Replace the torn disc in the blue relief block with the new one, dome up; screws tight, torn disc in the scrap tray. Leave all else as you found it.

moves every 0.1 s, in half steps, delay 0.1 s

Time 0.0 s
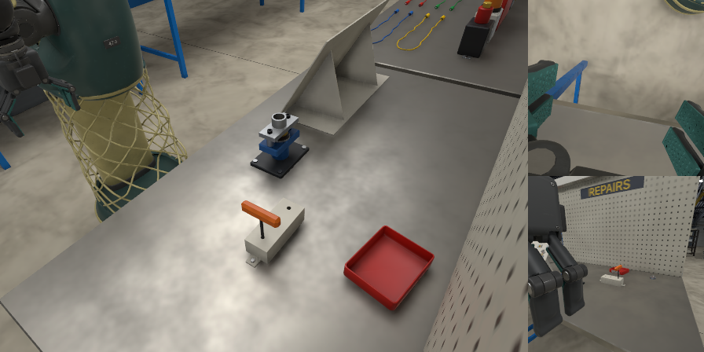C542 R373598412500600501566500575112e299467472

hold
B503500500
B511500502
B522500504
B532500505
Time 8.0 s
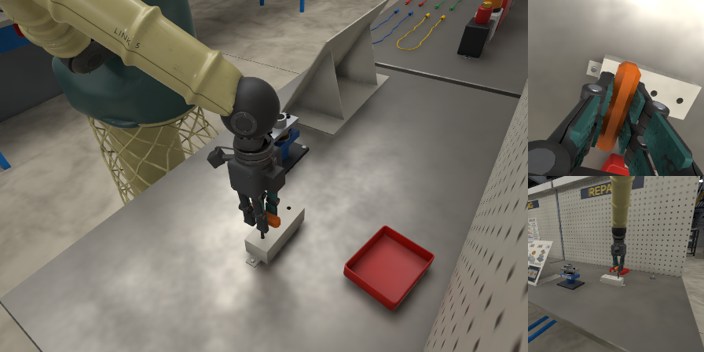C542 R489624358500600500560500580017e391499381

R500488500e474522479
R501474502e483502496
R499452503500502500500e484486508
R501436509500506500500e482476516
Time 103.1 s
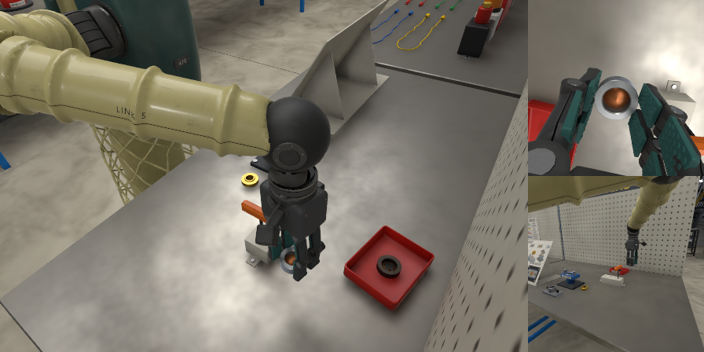C542 R503617335500600500432500573042e387536358

R498476630501492502500e490470511
R499488631503492501500e498474511
R501496633503494501500e505478511
R499502634503494501500e512478511
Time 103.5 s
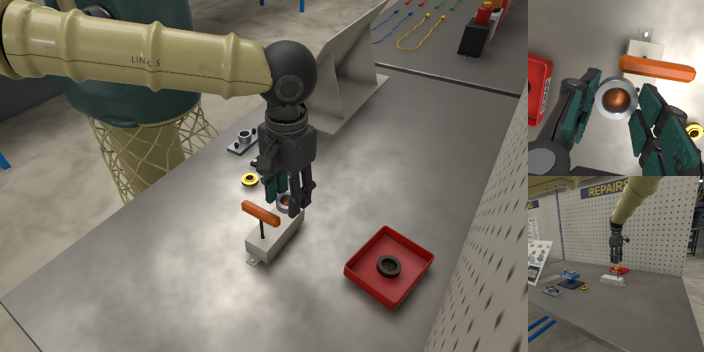C542 R502613363500600500428500570042e384530361

R499504634503492501500e518478512
R499506634503492501500e526478514
R499510634501492502500e534478516
R501512633501494502500e540476517
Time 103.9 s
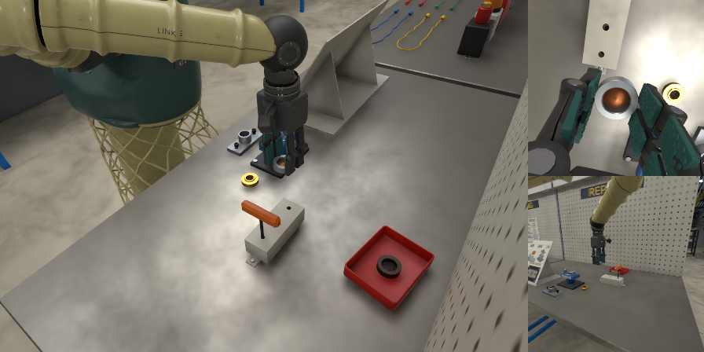C542 R501614391499600500425499566042e388525364

R501512633503494501500e546476520
R499512631502492499500e551476524
R498514623502492499500e554480525
R500518610503494501500e556484523
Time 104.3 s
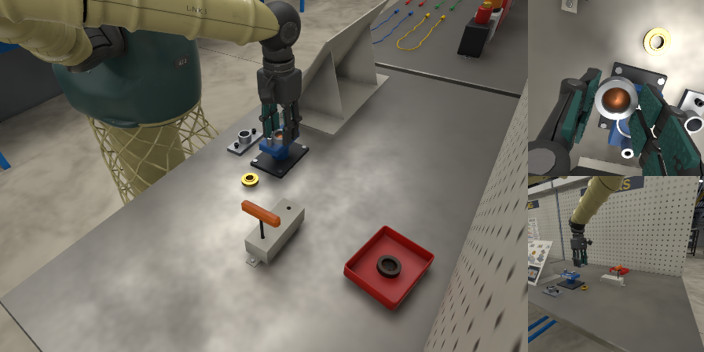C542 R501617419499600500422500562042e397519368

R500526574e544496517
R500534540e530506506
R500530514
R500520504
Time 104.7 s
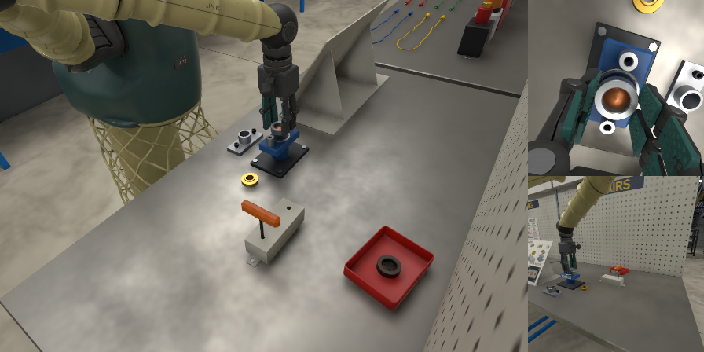C542 R501622433499600501421499561042e407517372

R499510503
hold
hold
hold
hold
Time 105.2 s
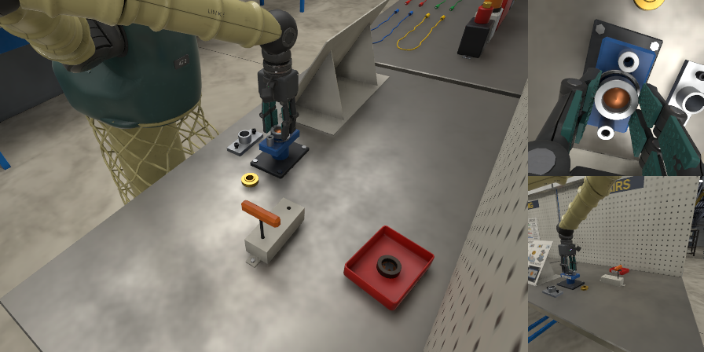C542 R500625433499600501420498561042e408518372

hold
R500500500
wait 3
R500500500
R500502500
R501504502
R499506503
R498508501
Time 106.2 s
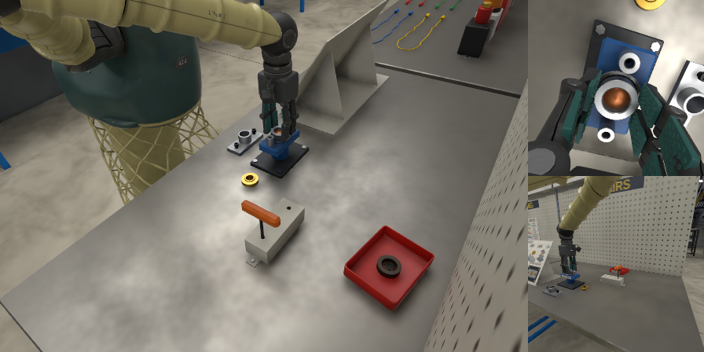C542 R501625433499600501420498561042e409519372

R500508500
hold
hold
R500502500500498500522
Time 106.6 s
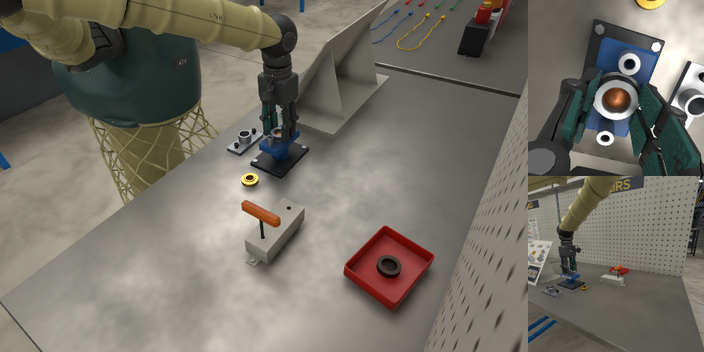C542 R500627433499600501420499561042e409519372

hold
hold
hold
hold
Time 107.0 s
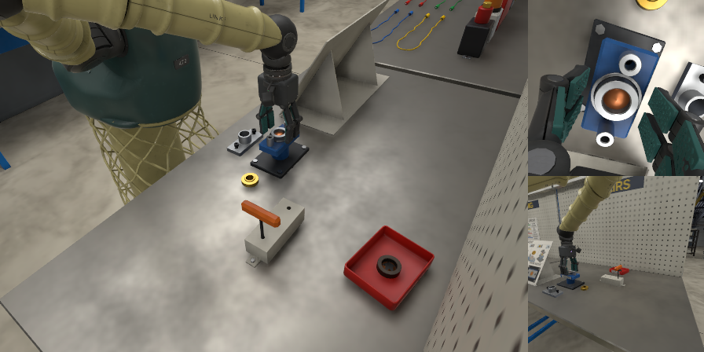C542 R500627433499600501420499560064e409519372

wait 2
R500478500
R493458493e476488499
R469460467e441498483
R443478437e409510471
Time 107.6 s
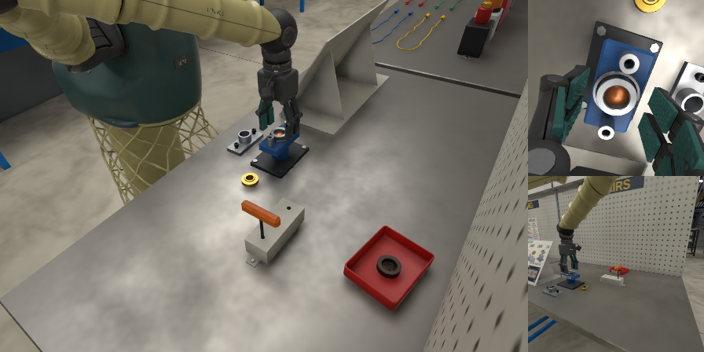C542 R500623432499600501420499560064e406518372

R428498418e395524463
R428516418500500500497e399532465
R445552441e437540472
R463580462e473544477
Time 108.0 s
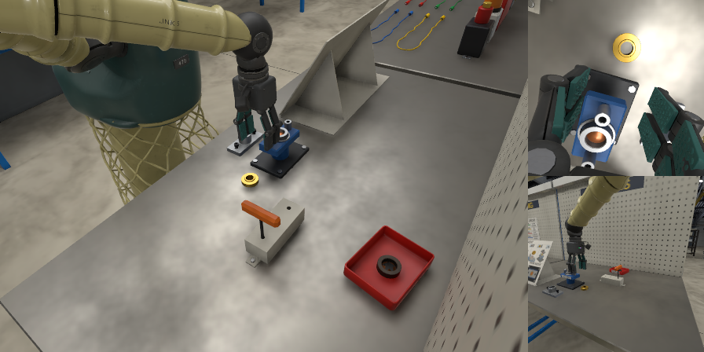C542 R486621416500600501420499560062e385522364

R481578479e499536484
R491556489e509522492
R495528496e508510497
Re502504499
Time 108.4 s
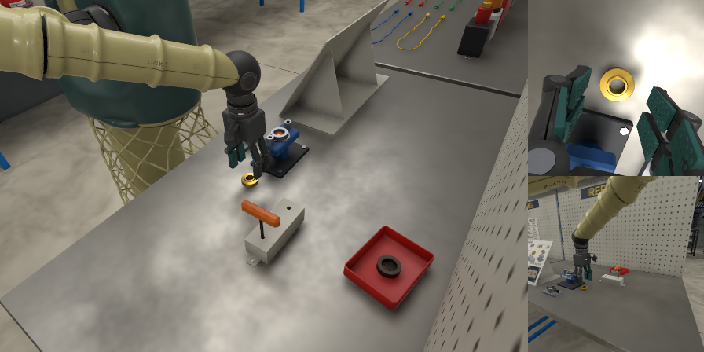C542 R481636410499600501420498560061e382530360

R501500502
hold
R500500500
hold
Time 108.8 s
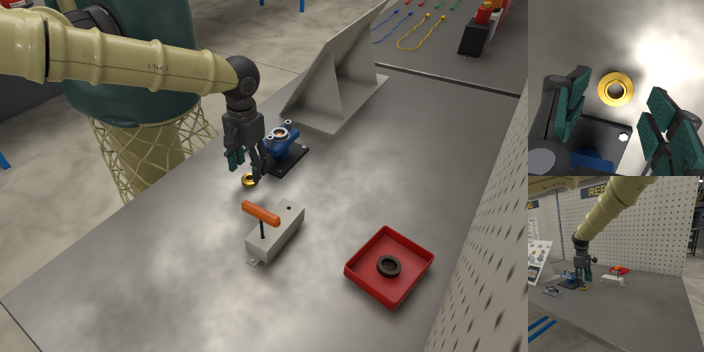C542 R480638410499600501420499560061e382530360

R500502500
R501508502
R501518502
R500530500
R500532500
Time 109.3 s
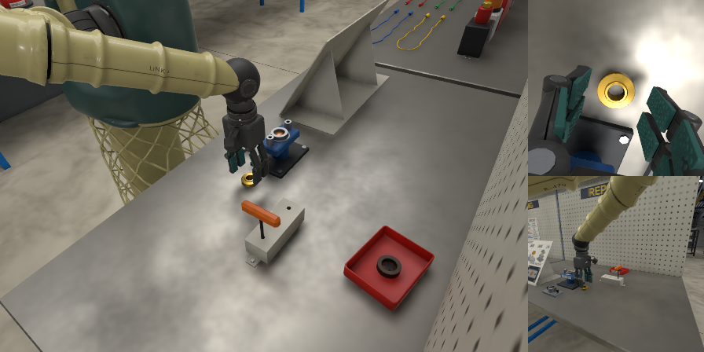C542 R480639410499600501420499560061e383531360

R500524500
R501512502
hold
hold
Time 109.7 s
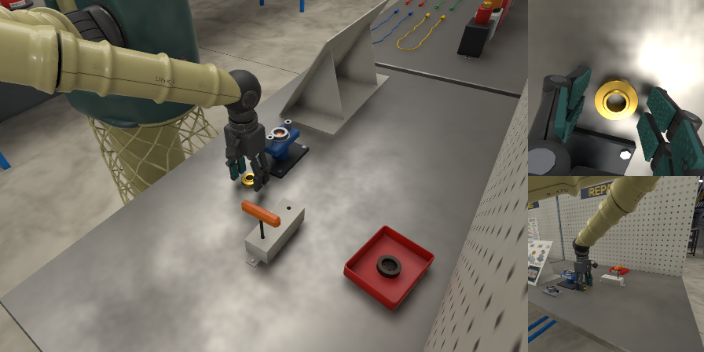C542 R480645410499600501420499560061e385532360

R500498500500500500460
R500500500500500500460
R500500500500500500460
R500500500500500500460
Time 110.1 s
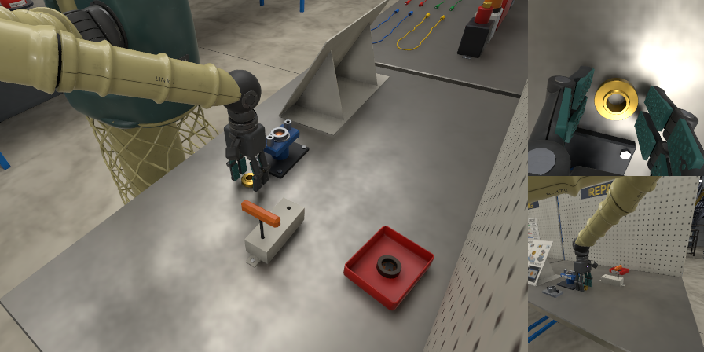C542 R480645410499600501420499560047e385532360

R500500500500500500490
R501500502498500501490
R501500502498500501490
hold
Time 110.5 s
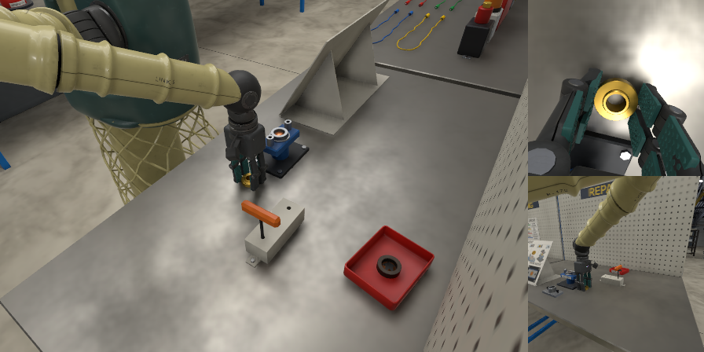C542 R480645410499600501420499560041e386532360

hold
hold
hold
R500486500e492502498
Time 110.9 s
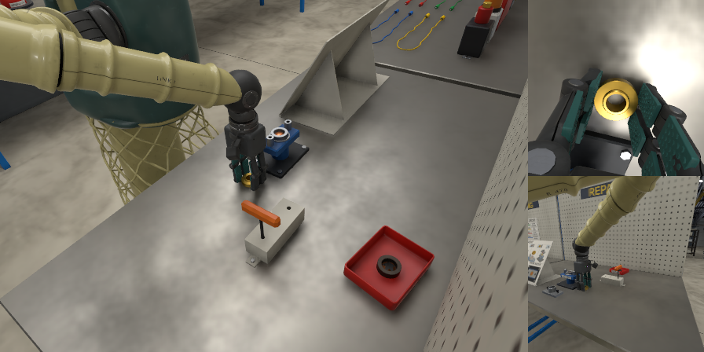C542 R480645410499600500420499560040e386532360

R501470502
R504442507
R511418514e487466513
R522404526e499460517
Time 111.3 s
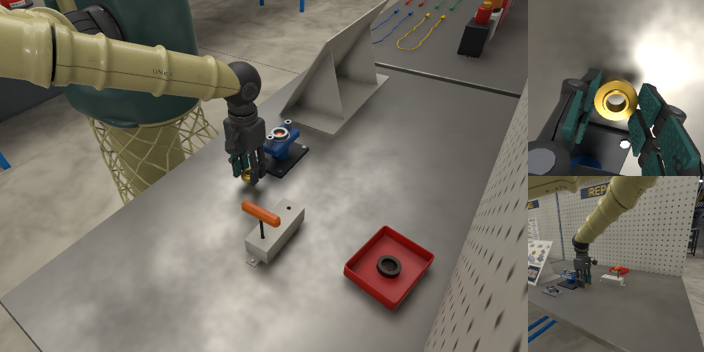C542 R481638410499600500420499560040e384530361

R532406539e521454525
R553432559e556454531
R568464575e587462534
R570492579e598472534
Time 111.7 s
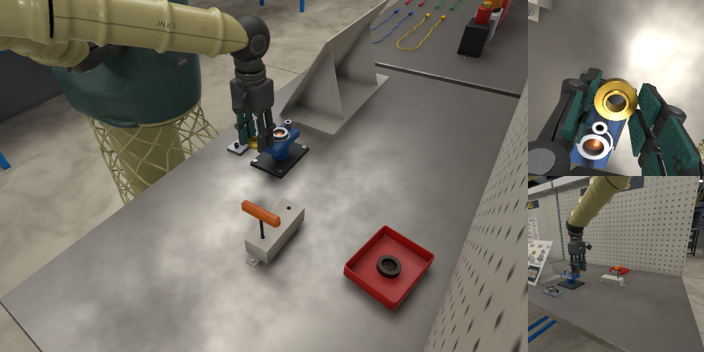C542 R488620419499600500420499560040e389521366

R560506571e586486530
R536516541e554498517
R511520514
R500514500
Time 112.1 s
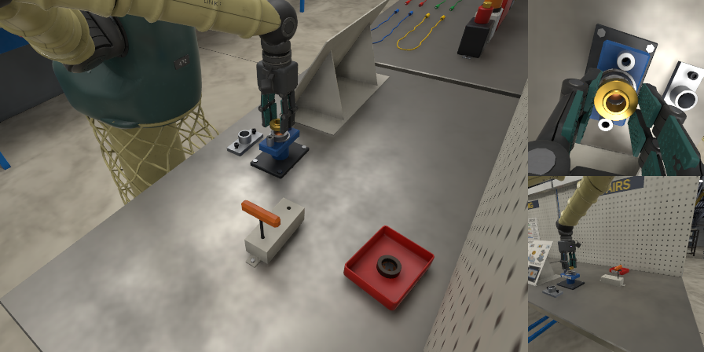C542 R500620432498600500420499560040e407517373

R499506498
hold
hold
R498500501
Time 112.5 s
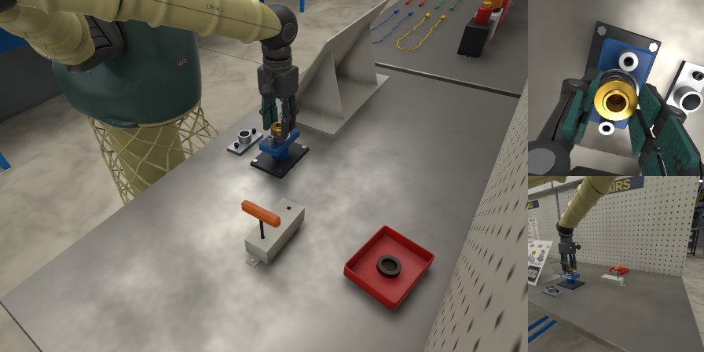C542 R500622432499600500420499560040e407517372

R498502501
R501504502
R501506502
R501508502
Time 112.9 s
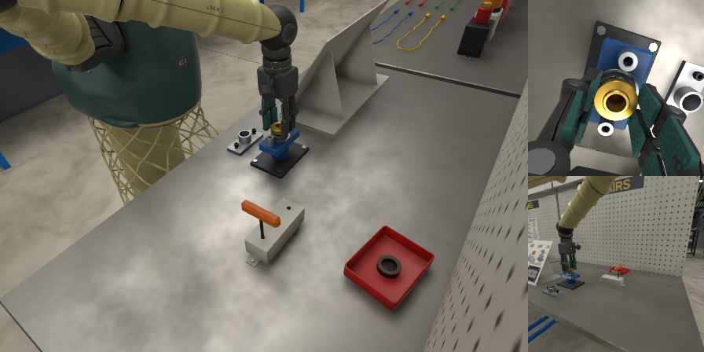C542 R500623433499600500420499560040e408517372

R498508501
hold
hold
hold
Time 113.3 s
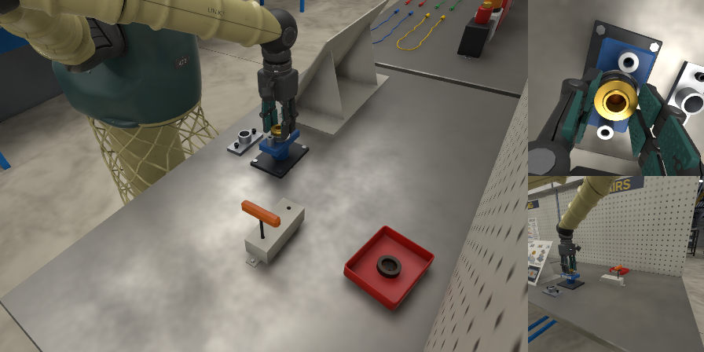C542 R500624433499600500420499560040e408518372

R501500502500500500519
hold
hold
R500500500
hold
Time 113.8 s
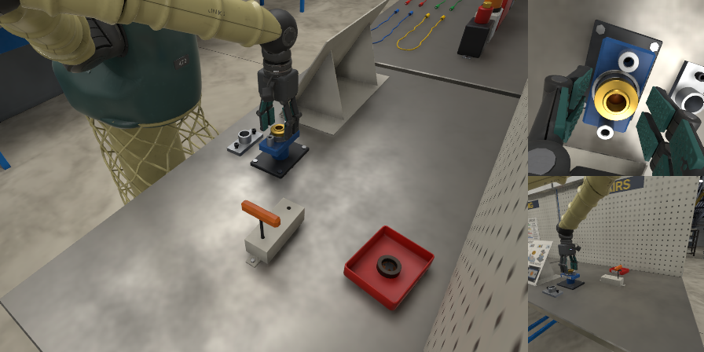C542 R500624433499600500420499560060e408518372

hold
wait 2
R491478508
R474462519
R440470546e465478501
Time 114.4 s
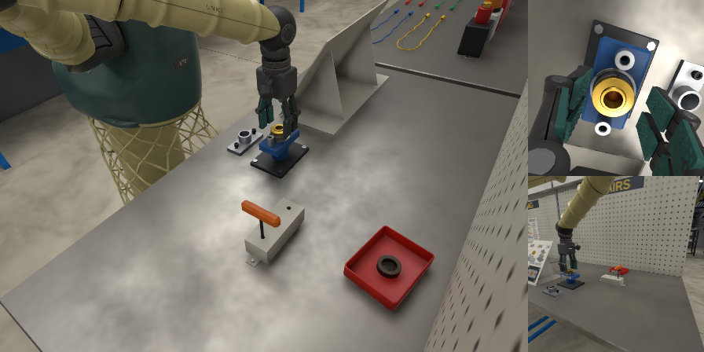C542 R499621434499600501420499560060e407517373

R410494568500500500503e467482500
R409526569e482488502
R425552558501500502506e507500503
R453574538e527516497
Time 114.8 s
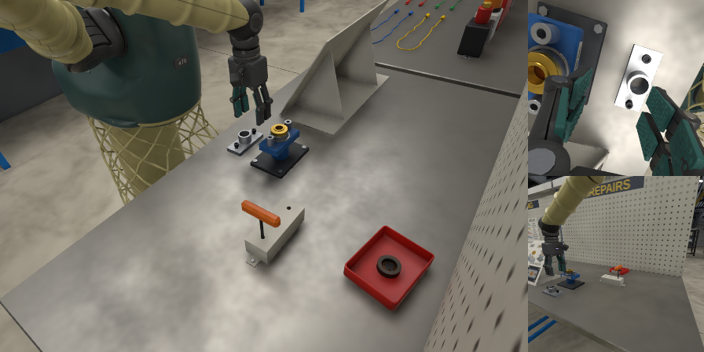C542 R481623447499600500420500560060e401513373

R474580519e538526497
R488552508e526522495
hold
hold
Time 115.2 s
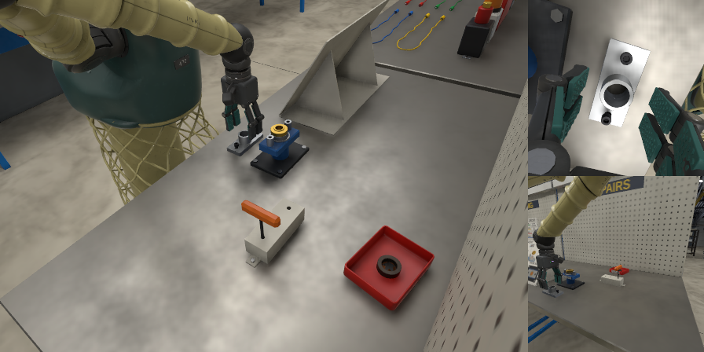C542 R476636450498600500420498560066e407516373

hold
hold
hold
hold
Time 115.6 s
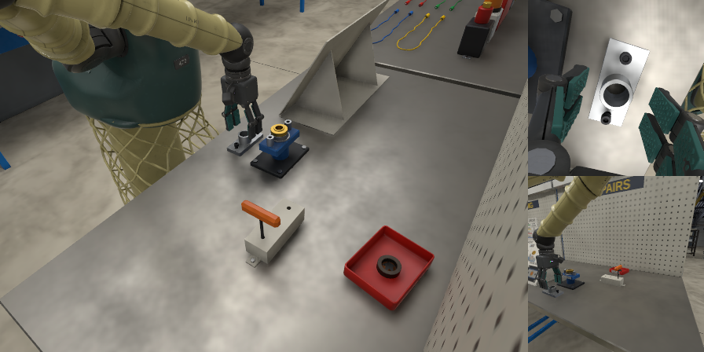C542 R476635450498600501420498560066e407517373

R498508501
R500520500
R500534500
R500542500
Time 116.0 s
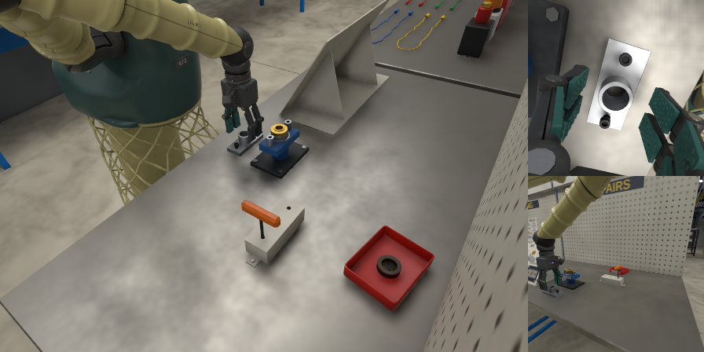C542 R476638450498600501420498560066e408517373

R501536502
R501524502e514516496
R500512500
hold
